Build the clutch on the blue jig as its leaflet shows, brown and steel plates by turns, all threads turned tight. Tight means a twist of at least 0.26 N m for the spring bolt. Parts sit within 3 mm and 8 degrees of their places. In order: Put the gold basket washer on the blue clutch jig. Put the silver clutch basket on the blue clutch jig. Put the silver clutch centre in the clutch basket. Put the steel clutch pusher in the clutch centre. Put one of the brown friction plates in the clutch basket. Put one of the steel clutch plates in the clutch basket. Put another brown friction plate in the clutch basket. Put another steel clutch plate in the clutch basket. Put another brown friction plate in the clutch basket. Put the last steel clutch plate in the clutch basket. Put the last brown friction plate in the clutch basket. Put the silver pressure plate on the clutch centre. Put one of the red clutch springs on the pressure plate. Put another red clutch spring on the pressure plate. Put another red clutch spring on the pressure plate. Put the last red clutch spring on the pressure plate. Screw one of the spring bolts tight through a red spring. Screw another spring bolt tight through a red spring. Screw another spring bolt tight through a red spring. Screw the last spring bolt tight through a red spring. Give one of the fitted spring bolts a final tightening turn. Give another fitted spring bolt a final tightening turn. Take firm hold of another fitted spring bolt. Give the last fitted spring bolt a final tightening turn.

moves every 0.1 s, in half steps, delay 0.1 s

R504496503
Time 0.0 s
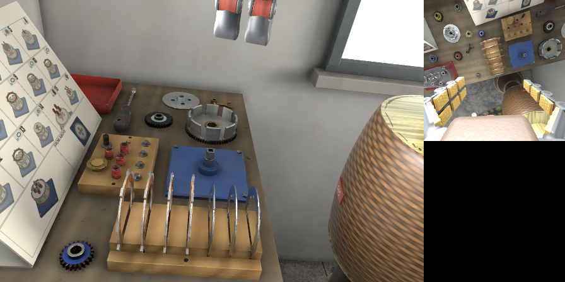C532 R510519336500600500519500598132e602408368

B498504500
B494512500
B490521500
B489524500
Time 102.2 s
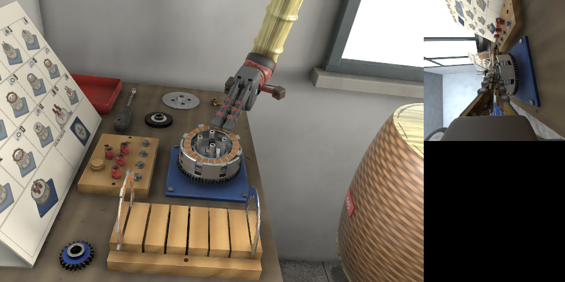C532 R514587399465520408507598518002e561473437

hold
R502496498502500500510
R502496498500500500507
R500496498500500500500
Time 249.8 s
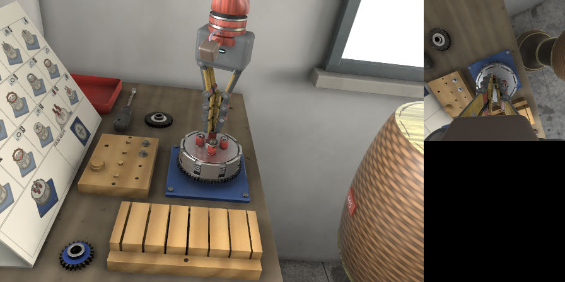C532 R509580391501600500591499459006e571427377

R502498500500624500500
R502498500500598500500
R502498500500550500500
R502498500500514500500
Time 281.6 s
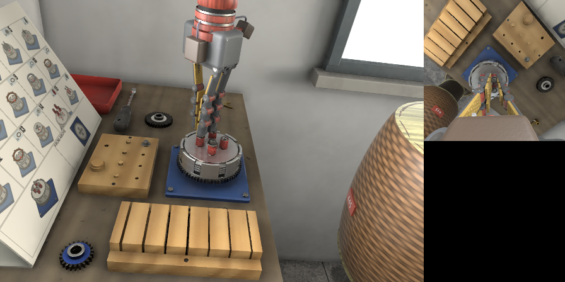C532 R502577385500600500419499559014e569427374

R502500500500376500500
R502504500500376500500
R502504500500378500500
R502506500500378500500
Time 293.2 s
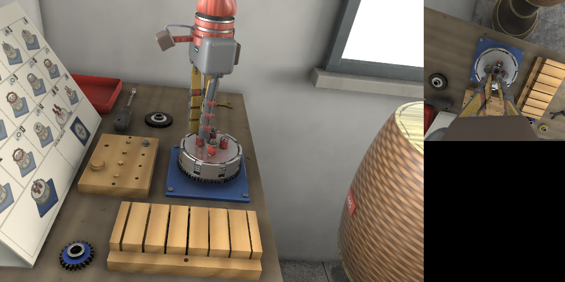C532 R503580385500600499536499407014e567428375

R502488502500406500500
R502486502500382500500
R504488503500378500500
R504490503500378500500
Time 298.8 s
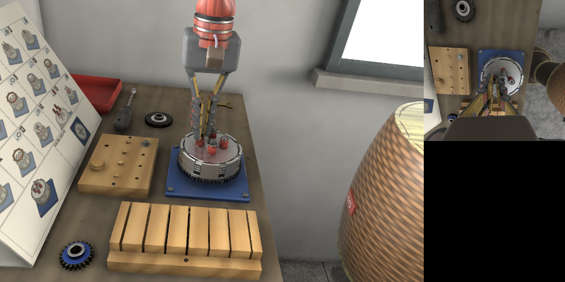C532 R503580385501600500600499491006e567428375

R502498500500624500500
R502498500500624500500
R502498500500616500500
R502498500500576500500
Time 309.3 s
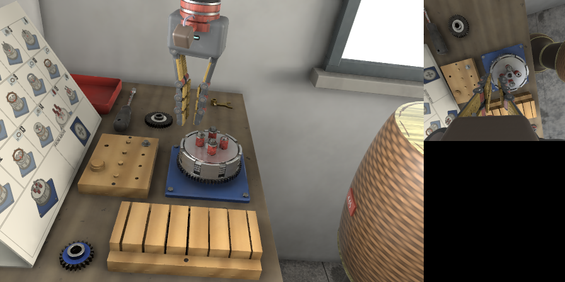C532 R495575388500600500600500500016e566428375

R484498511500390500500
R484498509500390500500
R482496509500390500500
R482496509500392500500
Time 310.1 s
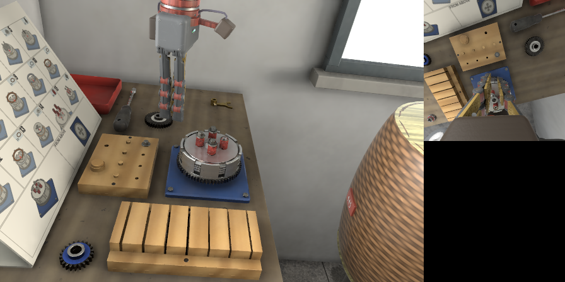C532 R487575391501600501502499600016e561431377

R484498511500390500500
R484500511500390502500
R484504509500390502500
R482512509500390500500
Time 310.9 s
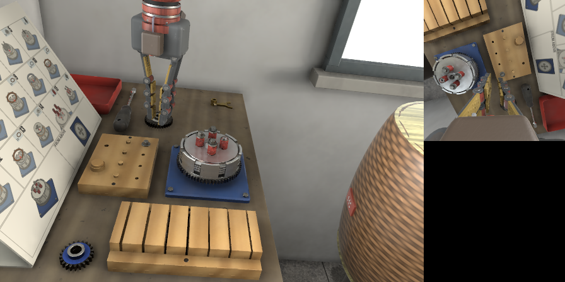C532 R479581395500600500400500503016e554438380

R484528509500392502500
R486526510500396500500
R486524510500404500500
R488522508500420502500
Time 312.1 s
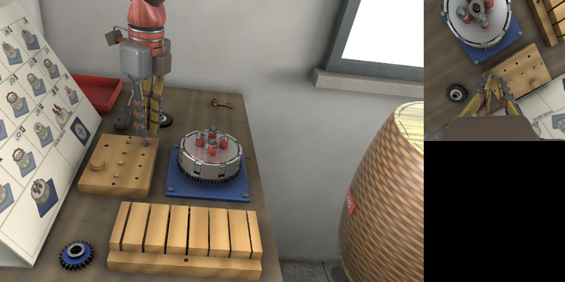C532 R474591397500600499452500412016e546446382

R502504500
R504510501
R504512501502500500500
R502510502
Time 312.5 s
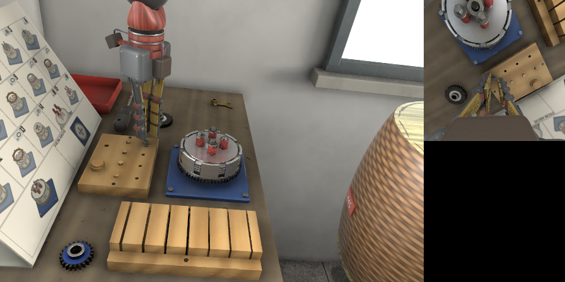C532 R474593397500600500452500412016e545447382

R502512500
R504514501
R504514501
R502512502
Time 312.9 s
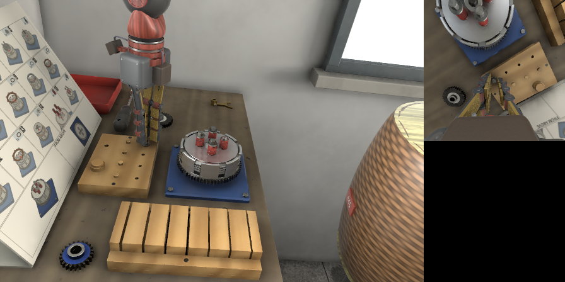C532 R474596397500600500452500412016e544448382

R502510502
R502506500
R502504500
hold
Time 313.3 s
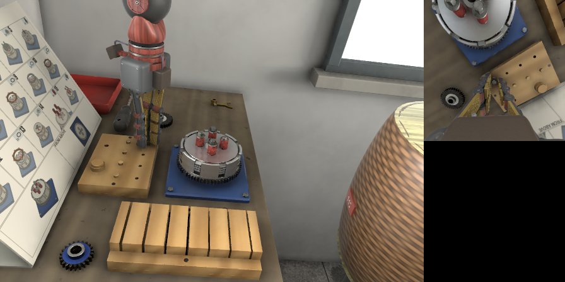C532 R474598397500600500452500412016e543450382

hold
R502504500500500500492
R502504500500500502492
R502504500500500502492
hold
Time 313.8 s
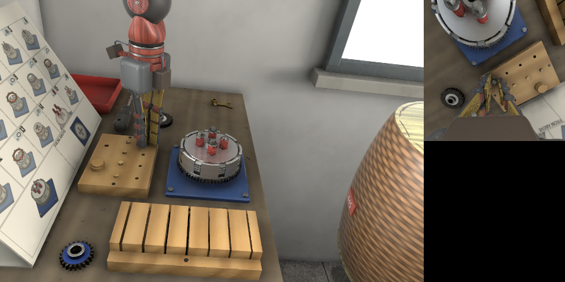C532 R474598397499600500452500412016e543450382

hold
R504504501498500500493
R504504501498500500491
R504502501500500500500
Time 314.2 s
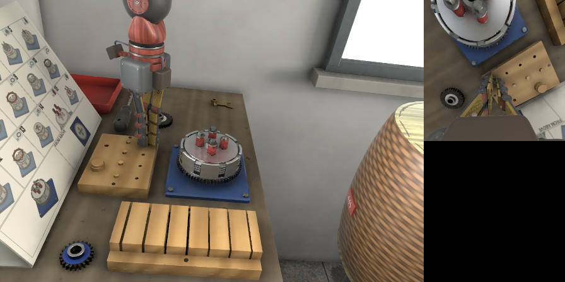C532 R474598397500600500452500412008e543450383

hold
hold
hold
hold
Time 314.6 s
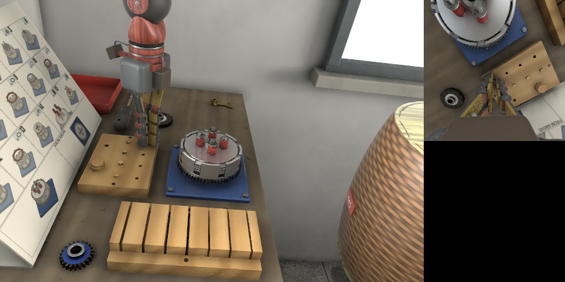C532 R474598397500600500452500412007e543450383

hold
hold
R504480501
R506458501
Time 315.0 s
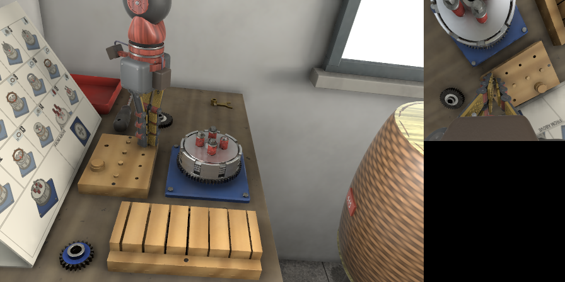C532 R474597397500600500452500412006e544449382

R513434498
R530424493
R549414487
R571412480
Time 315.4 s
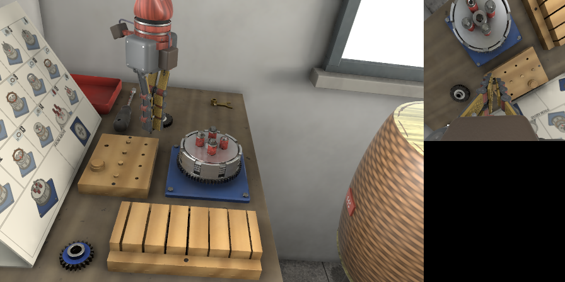C532 R477585396499600500452500412006e549442381

R595434473
R612460466
R616486464
R605494469
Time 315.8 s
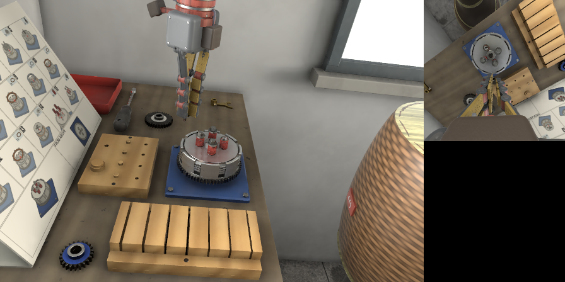C532 R499573389498600501452500412006e570426376

R588502475
R568504484
R542512491
R521516496
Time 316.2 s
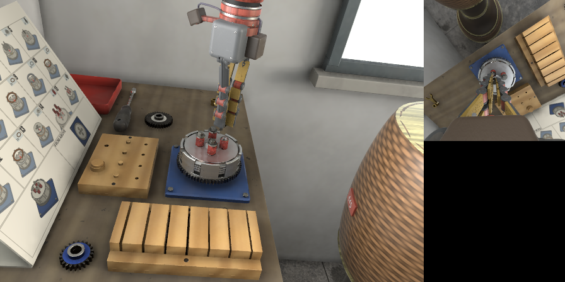C532 R513574385499600500452500412006e577422374

R506512499
hold
hold
hold
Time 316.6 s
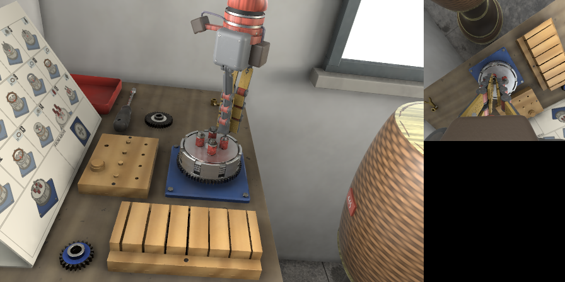C532 R514577385500600500452500412006e577423374

hold
R502500500
R502504502
R502508502
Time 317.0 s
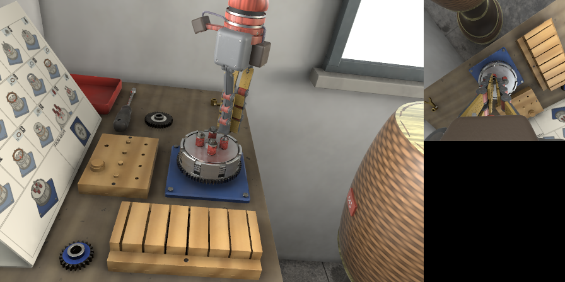C532 R514577385500600500452500412006e577423374

R504510503
R504508501
hold
hold
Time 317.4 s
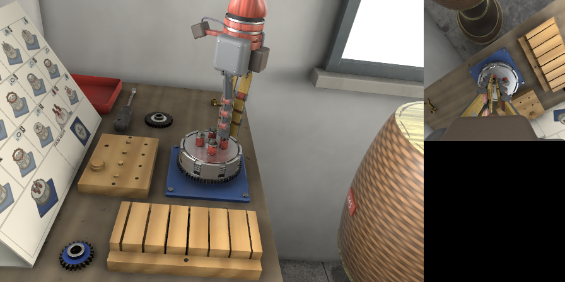C532 R514579385500600500452500412006e575424374

hold
R502500500
R504504501500508500500
R504504503500546500500
R504500503500590500500
R504500503500614500500
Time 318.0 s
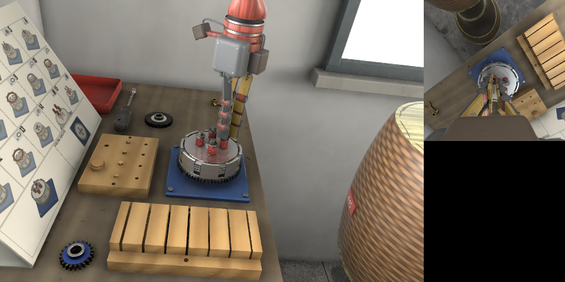C532 R514580385500600500435500424006e575424374

R504500503500618500500
R504500503500618500500
R504500503500618500500
R504500503500620500500
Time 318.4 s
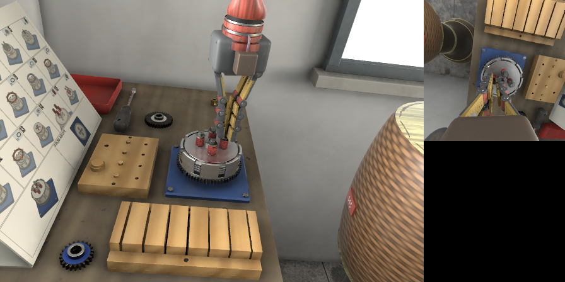C532 R514580385500600500401500485006e575424374

R506500503500620500500
R506500503500618500500
R506500503500618500500
R506500503500620500500
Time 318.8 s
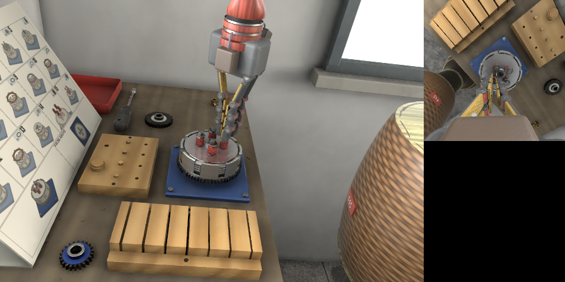C532 R514580385500600500429500571006e574425374

R506500501500620500500
R506500501500618500500
R506500501500618500500
R506500501500620500500
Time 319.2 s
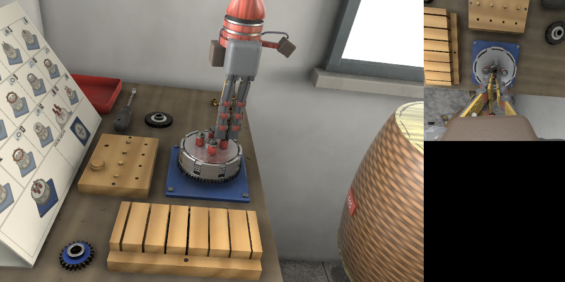C532 R514580386500600500495500600006e574425374

R506500501500620500500
R506500501500620500500
R506500501500618500500
R506500499500618500500
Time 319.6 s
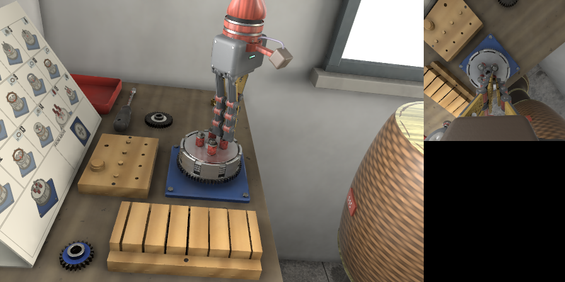C532 R515580385500600500577500563006e575425374

R504500499500620500500
R504500499500620500500
R504500499500618500500
R504500499500618500500
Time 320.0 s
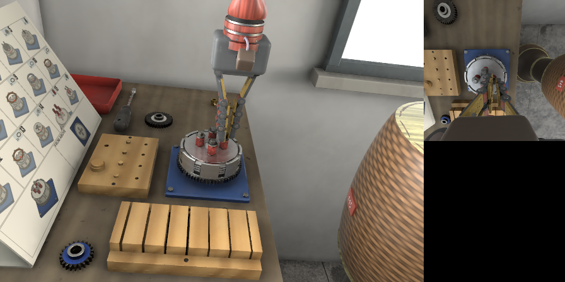C532 R515580385500600500600500496006e575425374

R504500501500620500500
R504500501500620500500
R504500501500612500500
R504500501500572500500
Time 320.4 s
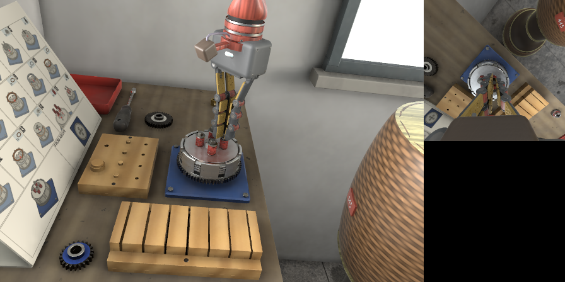C532 R514580385500600500556500417006e575425374

R504500501500530500500
hold
hold
R504500501500500500510
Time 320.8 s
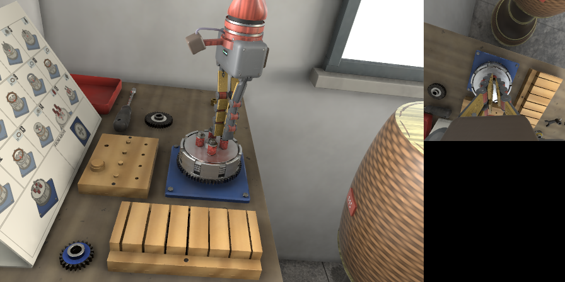C532 R514580385500600500536500407006e575425374

R504500501500500500508
hold
hold
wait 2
R504500503500492500500
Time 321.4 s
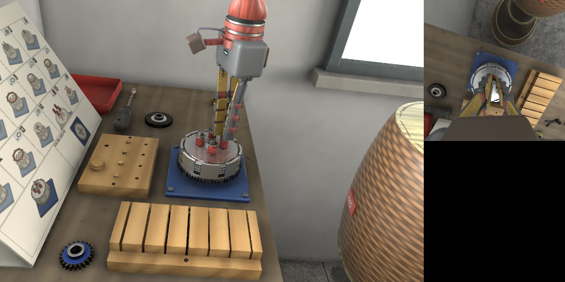C532 R514580385500600500536500407014e575425374

R504494503500452500500
R504488503500408500500
R502484502500382500500
R502486502500376500500
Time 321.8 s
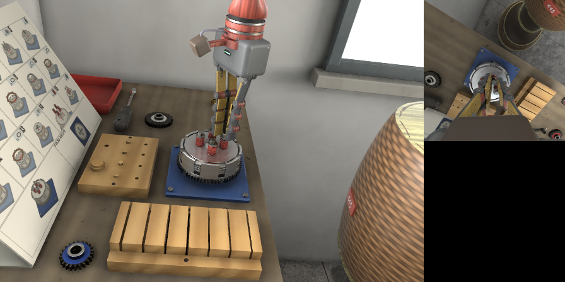C532 R515579385500600500564500423014e576424374

R504490503500376500500
R504494503500376500500
R504496503500378500500
R502498502500378500500
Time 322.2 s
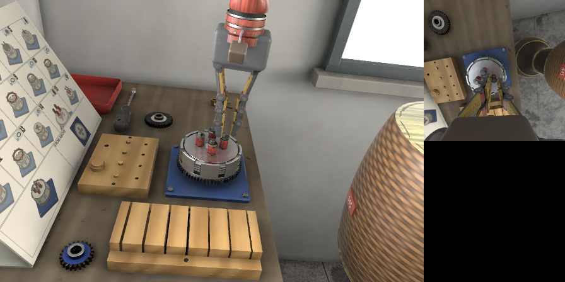C532 R515577385500600500599500511014e577423374

R502498502500376500500
R502498502500376498500
R502496502500376498500
R502496502500376500500
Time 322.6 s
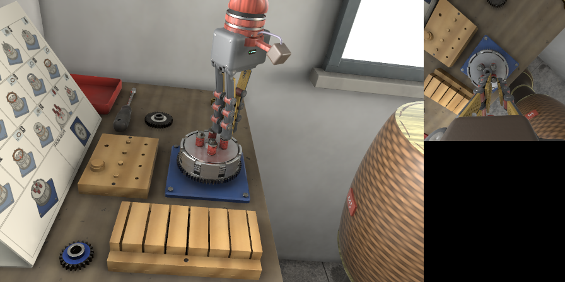C532 R515578385500600500565500576014e576424374

R502498502500376500500
R502498502500378500500
R500498500500378500500
R502496500500376500500
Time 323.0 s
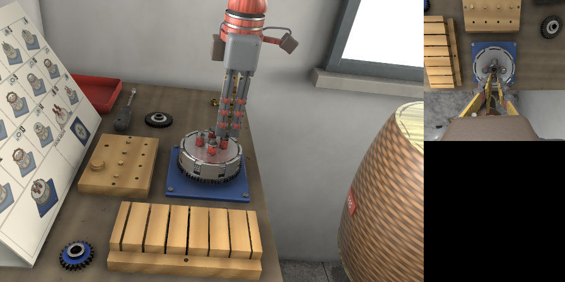C532 R514577386500600501473500596014e576424374

R502496500500376500500
R502496500500376500500
R502500500500376500500
R502502500500376500500
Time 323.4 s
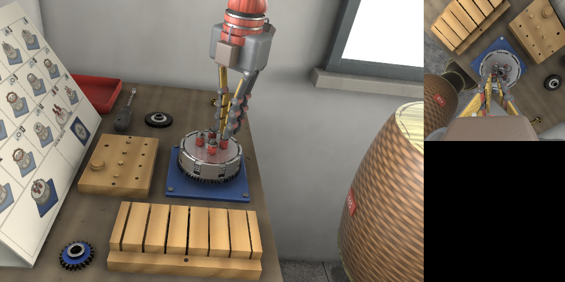C532 R514577385500600501414500551014e576423374

R502502500500376500500
R502504500500378500500
R504504501500378500500
R504504501500384500486
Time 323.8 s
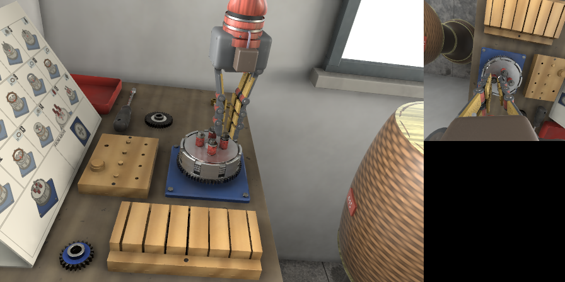C532 R514578385500600501406500466014e576424374

R502502500500424500500
hold
hold
hold
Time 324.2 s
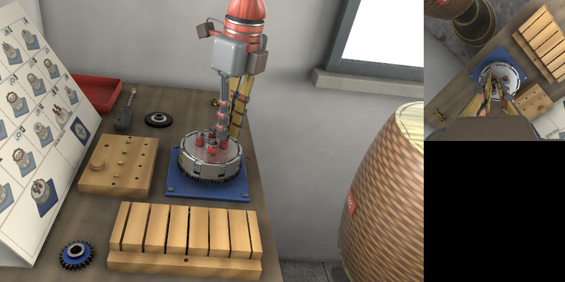C532 R514580385500600501437500422013e575424374

hold
hold
hold
hold
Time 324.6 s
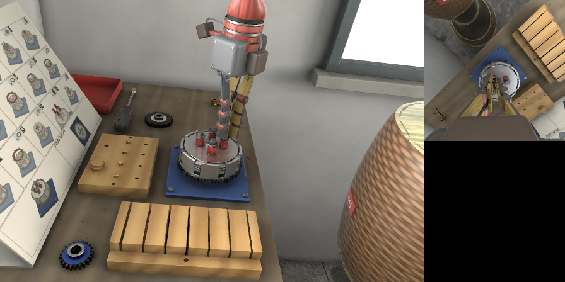C532 R514580385500600501437500422007e575424374

R504496503
R504496503500506500500
R502496502500548500500
R502498502500592500500
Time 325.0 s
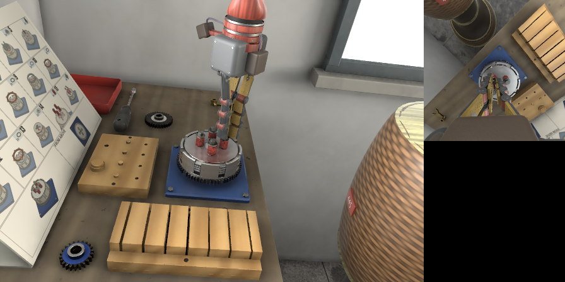C532 R514580385500600500436500423006e575424374

R502498502500618500500
R502498502500622502500
R504498503500624502500
R504498503500624500500
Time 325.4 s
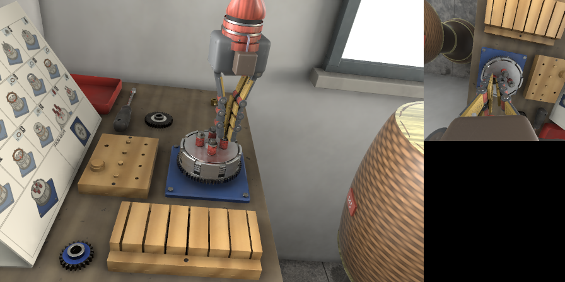C532 R514580385500600501401500486006e575425374

R504498503500624500500
R504498503500624500500
R504498503500624500500
R504498503500622500500
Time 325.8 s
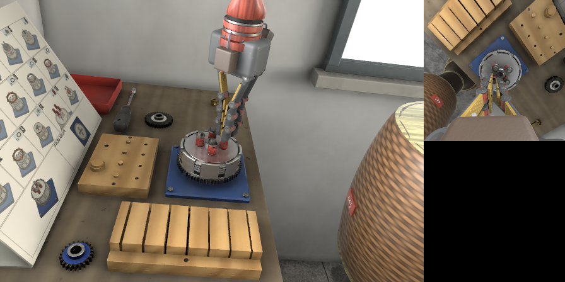C532 R514580385500600501426500567006e575425374

R504498503500622500500
R504498501500624500500
R506498501500624502500
R504498501500624502500
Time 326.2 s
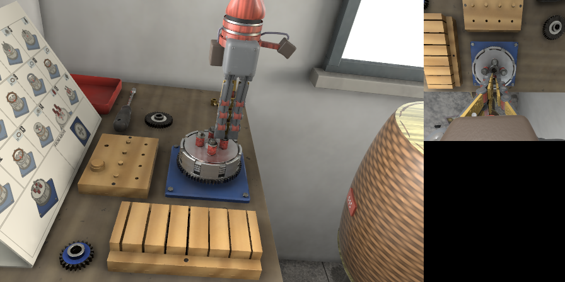C532 R514580386501600500503500600006e574425374

R504498501500624500500
R504498501500624500500
R504498501500624500500
R504498501500624500500
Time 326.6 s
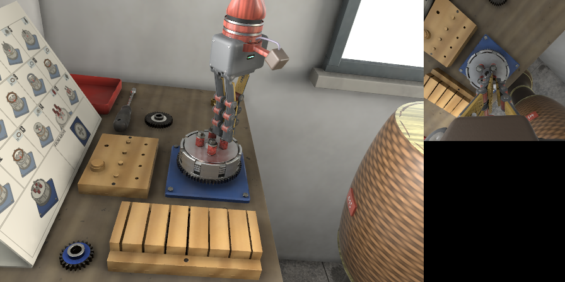C532 R515580385501600500579499562006e575425374

R504498501500624500500
R504498501500622502500
R502498500500622500500
R502498500500624500500
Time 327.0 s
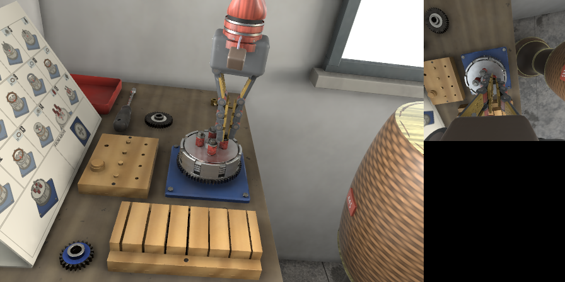C532 R515580385500600500595500469006e575425374

R502498500500624500500
R502498500500616500500
R502498500500574500500
R502498500500530500500
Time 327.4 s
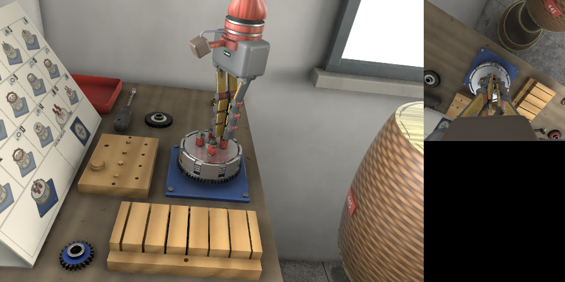C532 R514580385500600499548500413006e575425374

Re488496500
hold
hold
R504498501500500500510
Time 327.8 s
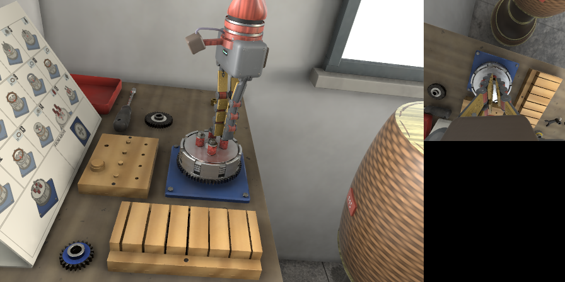C532 R514580385500600500536500407006e574424374

R504498501500500500508
hold
hold
hold
hold
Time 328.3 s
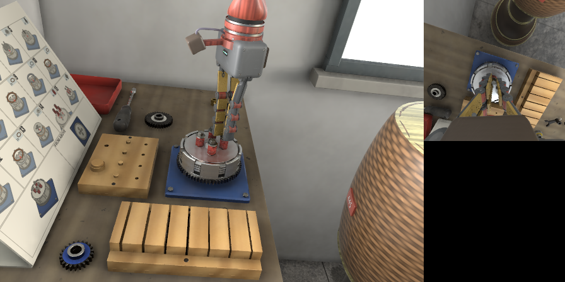C532 R515580385500600500536500407013e575424374

R502496502500492500500
R502492502500452500500
R502488502500408500500
R502486502500382500500
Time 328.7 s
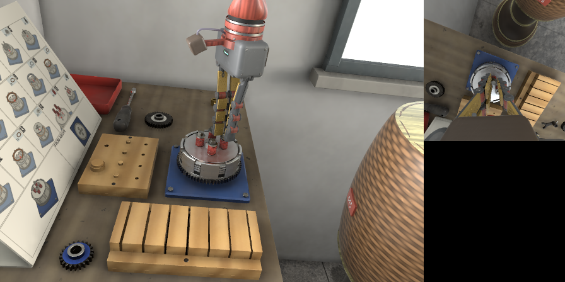C532 R515579385500600500556500417014e575424374

R502488502500376500500
R502492502500376500500
R502494502500376500500
R504496503498378500500
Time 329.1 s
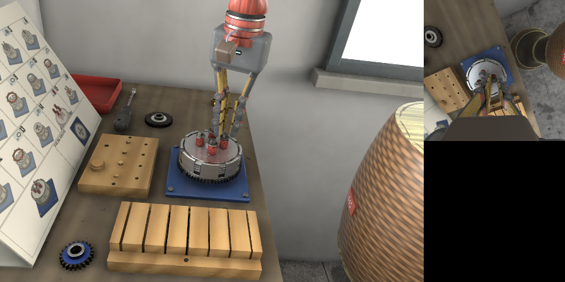C532 R515578385500600500598500478014e576423374

R504496503498378500500
R501498504500376500500
R501498504500376500500
R502498502500376500500
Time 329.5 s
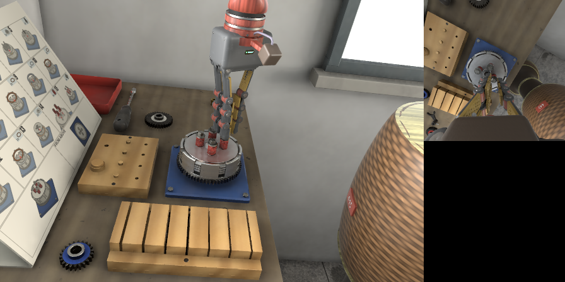C532 R515578385500600500580500560014e576423374

R502496500500376500500
R502496500500376500500
R502496502500378500500
R500498502500378500500
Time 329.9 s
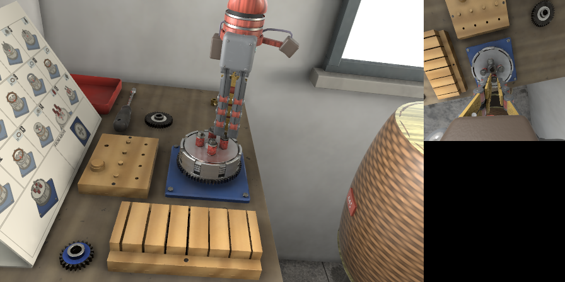C532 R515578385501600500494500600014e576423374

R500498502500376500500
R502498500500376500500
R502496500500376500500
R502498500500376500500
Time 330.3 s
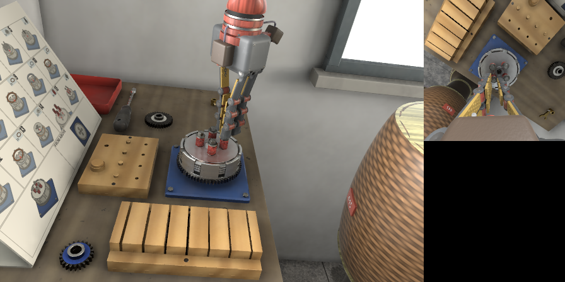C532 R514578385500600501427500568014e576423374

R502500500500376500500
R502504500500378500500
R502504500500378500500
R502504500500376500500
